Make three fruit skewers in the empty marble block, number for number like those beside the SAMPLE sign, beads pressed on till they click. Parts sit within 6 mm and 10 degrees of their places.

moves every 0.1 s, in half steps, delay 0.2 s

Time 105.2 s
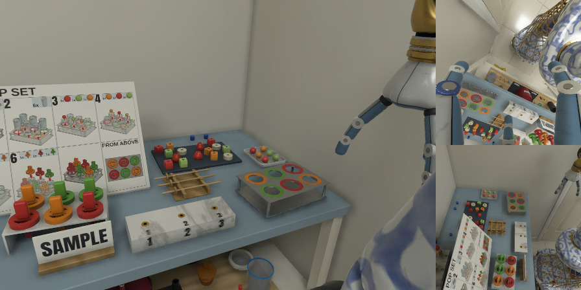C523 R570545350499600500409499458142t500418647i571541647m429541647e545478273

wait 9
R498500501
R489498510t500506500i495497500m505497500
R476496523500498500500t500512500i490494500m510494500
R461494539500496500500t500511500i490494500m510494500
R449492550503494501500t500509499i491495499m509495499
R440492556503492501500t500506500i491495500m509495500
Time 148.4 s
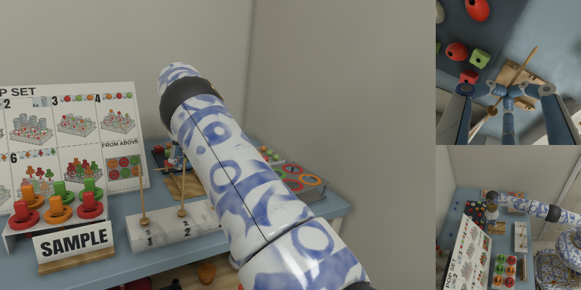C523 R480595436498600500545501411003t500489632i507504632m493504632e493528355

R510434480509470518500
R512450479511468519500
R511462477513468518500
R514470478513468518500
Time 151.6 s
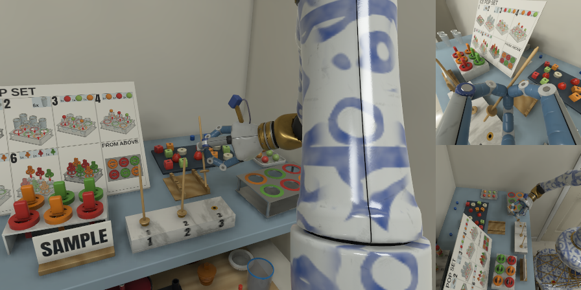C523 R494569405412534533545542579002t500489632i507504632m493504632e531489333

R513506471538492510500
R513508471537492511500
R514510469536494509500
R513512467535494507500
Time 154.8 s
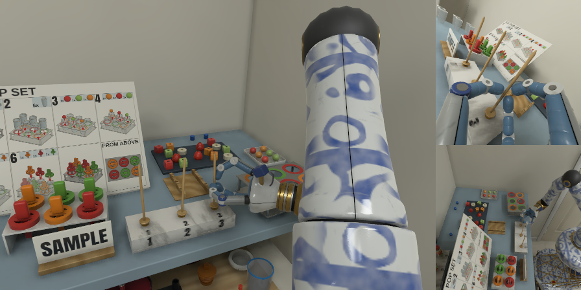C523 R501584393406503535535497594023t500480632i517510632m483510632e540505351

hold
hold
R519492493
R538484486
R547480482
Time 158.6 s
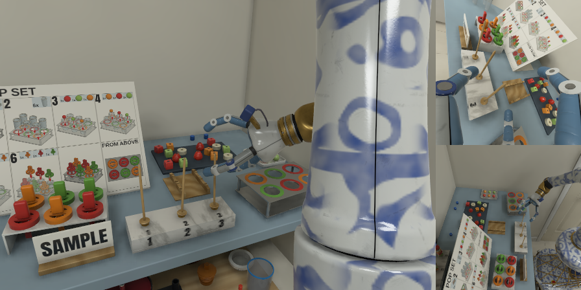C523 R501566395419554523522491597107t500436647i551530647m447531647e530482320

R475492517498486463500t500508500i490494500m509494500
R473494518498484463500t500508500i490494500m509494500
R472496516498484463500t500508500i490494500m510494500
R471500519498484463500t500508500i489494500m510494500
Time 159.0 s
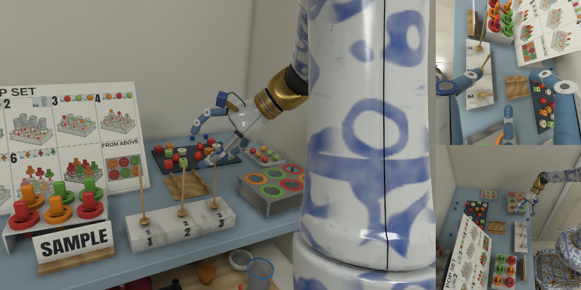C523 R496564398434574514508488599084t500445647i540523647m458524647e526481317

R471504519499484465500t500508500i489494500m511494500
R471508519499484465500t500511499i490494499m511494499
R469512519499482465500t500512499i495497499m506497499
R466518521498482463500t500512500i496498500m505497500
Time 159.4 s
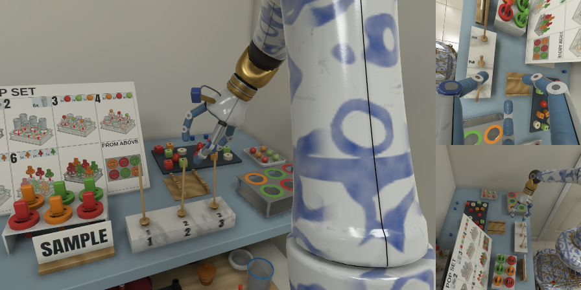C523 R491566401454589506493490599057t500456647i528516647m471517647e520483320

R463528525500482464500t500512500m503498500
R460540526500482464500t500503499i494497498m506496498
R460562526499482467500t500512496i482490492m519489492
R462582527499484471500t500502500i498499500m502499500
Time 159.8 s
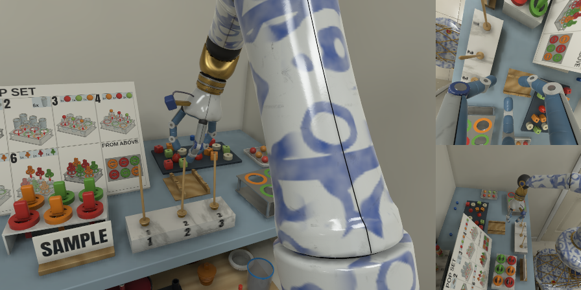C523 R484572406478597500477494597041t500470646i523514646m476514646e509489328

R474578519499490480500t500509498i492495497m508496497
R487558509499494489500t500497502i510505504m491506504
R496530502
R498510501
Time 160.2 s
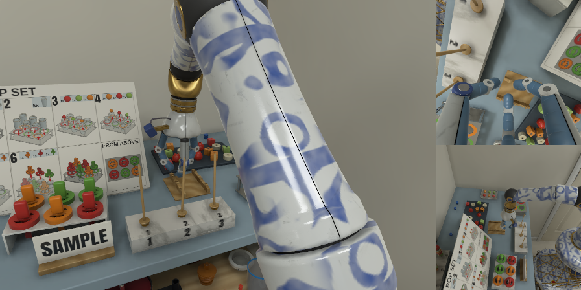C523 R478588409493600497468500595029t500475645i518510645m482511645e500498336

hold
hold
Rm499500500
B504498500
B512494500
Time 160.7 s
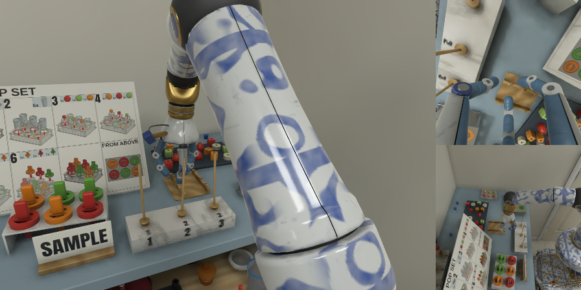C523 R478588410493600498468500595039t500472646i524513647m477514647e500499336

B521490500
B528487500
B534484500
B539482500
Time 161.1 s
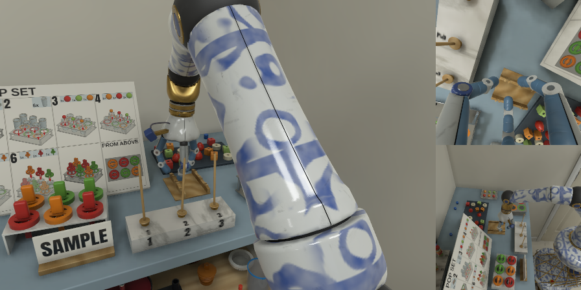C523 R478588416493600498468500595039t500472646i524513647m476514647e500498345

B541481500
B541480499
B540481499
B537483500
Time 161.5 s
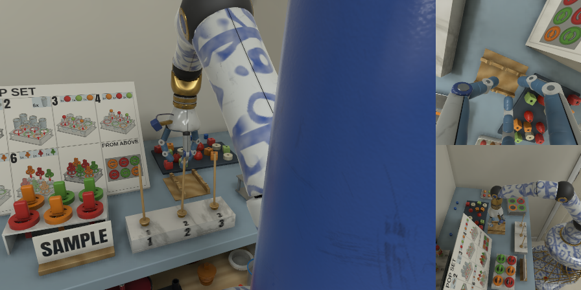C523 R478589434493600498468500595039t500472646i524513647m476514647e500498363

B531486500
B524488500
B516492500
hold
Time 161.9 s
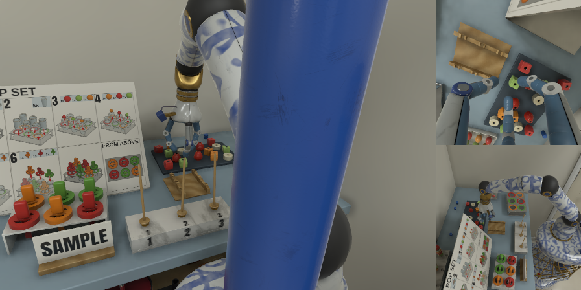C523 R478589450493600498468500595039t500472646i524513647m476514647e500499378

hold
hold
hold
hold
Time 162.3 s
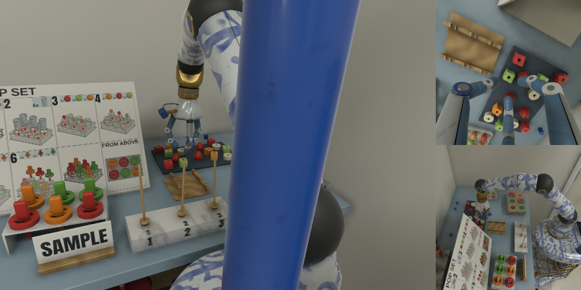C523 R478588453493600498468500595039t500472646i524513647m476514647e500498380

hold
hold
hold
hold
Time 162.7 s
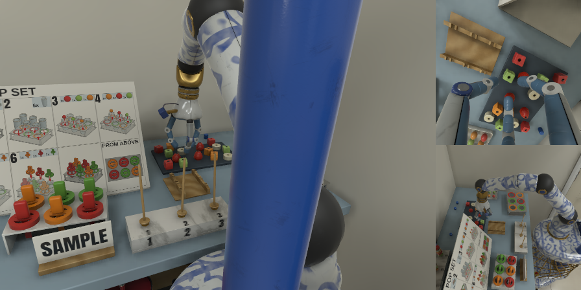C523 R478588453493600498468500595039t500472646i524513647m476514647e500498380

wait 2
R498516496500506500500
R496534493500510500500
R496546493500508500500
R498548496
R500540500
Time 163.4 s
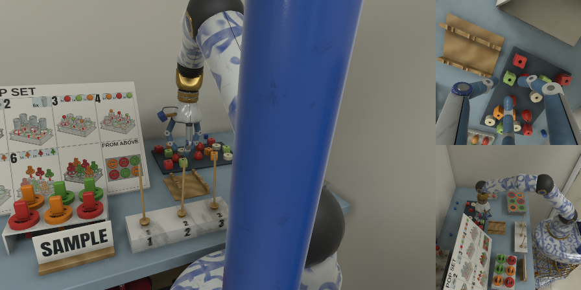C523 R478593452493600498472500596039t500472646i524513647m476514647e498500380

R500528500
hold
R502504499
hold
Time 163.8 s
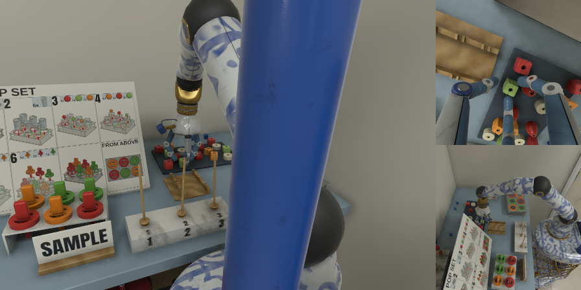C523 R478601452493600498473500596039t500472646i524513647m476514647e498502382

R500500500t500505500i495498500m505497500
hold
R500500500t500505500i495498500
Rt500505500i495497500m505497500
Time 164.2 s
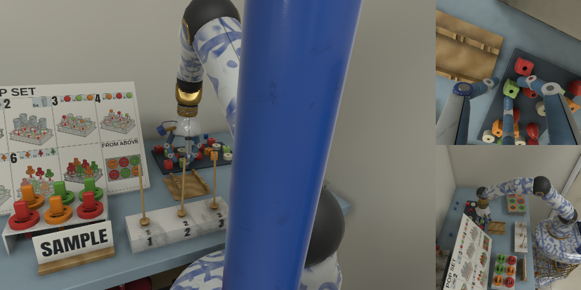C523 R478601452493600498473500596031t500477646i520512647m480512647e498502382

Rt500505500i496497500m505497500
R500500500t500505500i500499500m502499500
Rt500505500m500500499
Rt500505500i500501499m500501499
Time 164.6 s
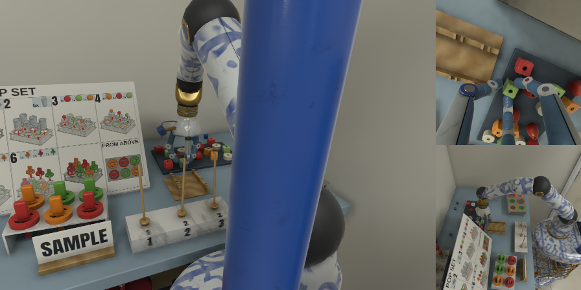C523 R478601452493600498473500596023t500482646i518510647m482509647e498502382

Rt500505500
Rt500505500
Rt500505500
Rt500505500
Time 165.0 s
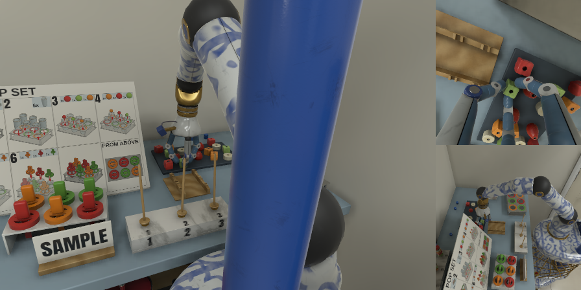C523 R478601452493600498473500596021t500488647i519511647m482510647e498502382

Rt500505500
hold
Rt500502498i495498498m505497498
hold
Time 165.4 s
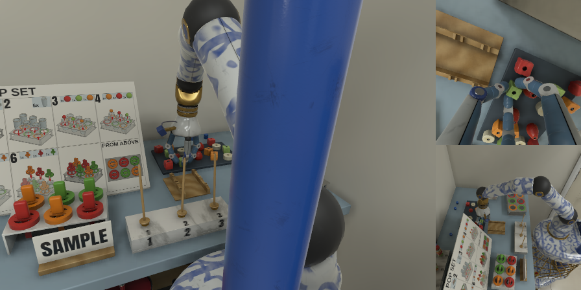C523 R478601452493600498473500596017t500494647i519511647m482511647e498502382

Rt500502498i495497498m505497498
Ri496498499
hold
hold
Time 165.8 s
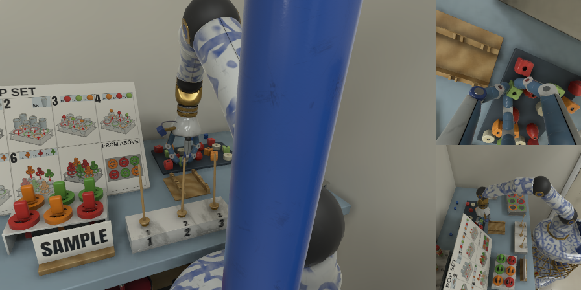C523 R478601452493600498473500596015t500494645i518510646m483509646e498502382

Rt500501500i498499499m502499499
Rt500499500i500500499m501500500
Ri501501500m499501500
Rt500498500i502501500m498501500
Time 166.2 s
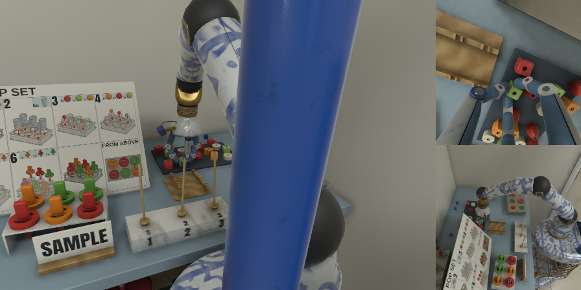C523 R478601452493600498473500596015t500494646i518510646m482509646e498502382

Rt500497500i502501500m498501500
Rt500497500i502502500m497502500
Rt500487500i507505500m493505500
Rt500483501i508505500m492505500
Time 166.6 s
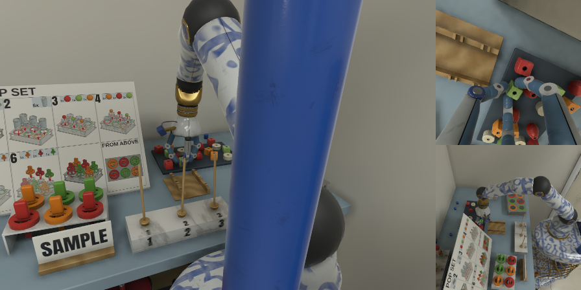C523 R478601452493600498473500596021t500491646i520511646m480510646e498502382

Ri506504500m495503500
Rt500492500i502501500m499501500
Rt500497500i499499500m502499500
Ri497499500
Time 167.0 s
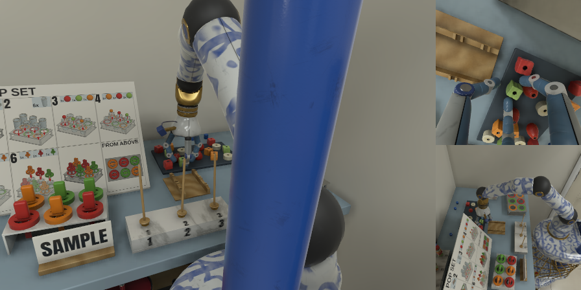C523 R478601452493600498473500596043t500473646i527516646m474515646e498502382

Ri497498500m502499500
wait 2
R500482500
R500464500
R500446500
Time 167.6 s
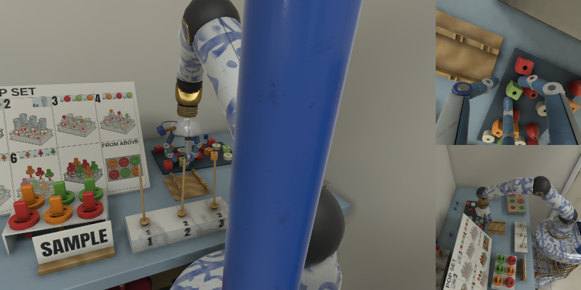C523 R478601452493600498473500596039t500473646i524514646m476514646e498501381

R500438500
R500450500500502500500
R500472500
R500500500
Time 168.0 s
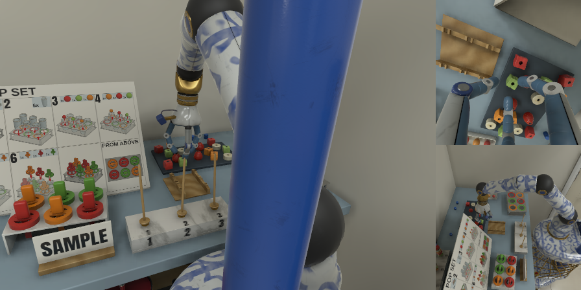C523 R478589452493600499473499596039t500473646i524513646m476514646e500498378

R500516500
R500516500
R500508500
hold
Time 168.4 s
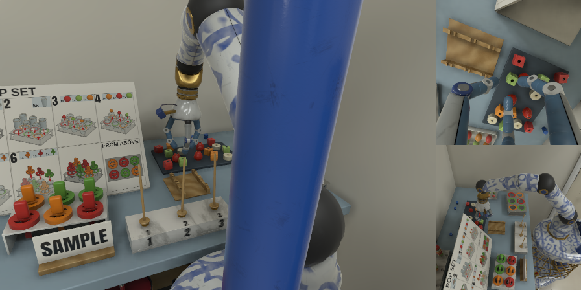C523 R478590452493600498474500596039t500473646i524513646m476514646e499498379

hold
hold
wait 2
R501492502499492503500
R502484504500482504500
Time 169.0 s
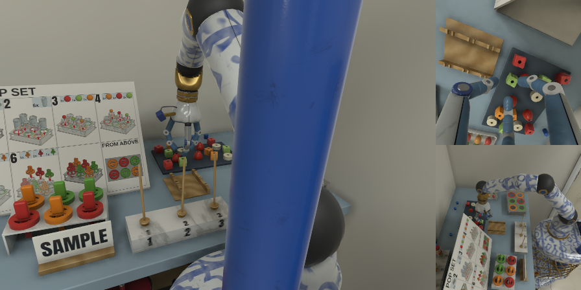C523 R478590452493600498474500596039t500473646i524513646m476514646e499498379

R504484507502474508500
R504490507503466512500
R502496508504464513500
R503502505504464513500
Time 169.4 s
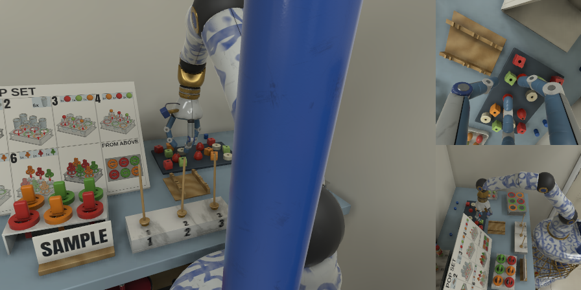C523 R478588453488599498457497590039t500473646i524513646m476514646e503497380

R503512505504472509500
R502520504504482507500
R499516503502490504500
R501508502
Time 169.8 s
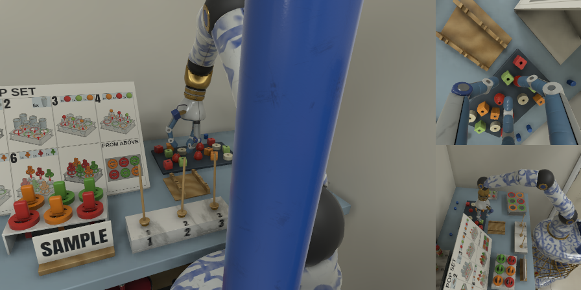C523 R478590454481598498440490579039t500473646i524513646m476514646e506497382

R502502499500498500500
hold
hold
hold
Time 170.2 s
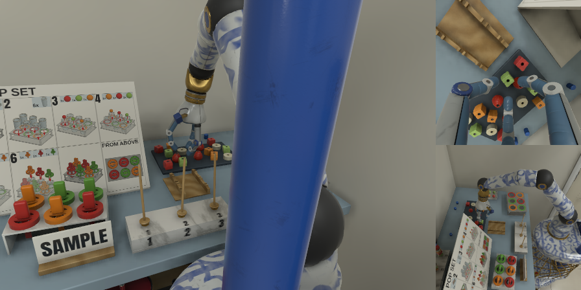C523 R478591454481598497438490578039t500473646i524513646m476514646e507498382

hold
R499514503501500502500
R499528503
R499540503
R500540500
R500534500
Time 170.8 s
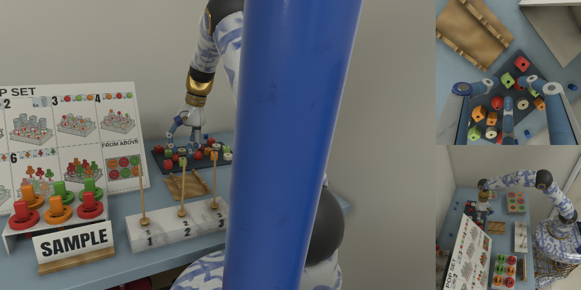C523 R478595455480598498438489578039t500473646i524513646m476514646e506499384

R502524499
hold
R500502500
hold
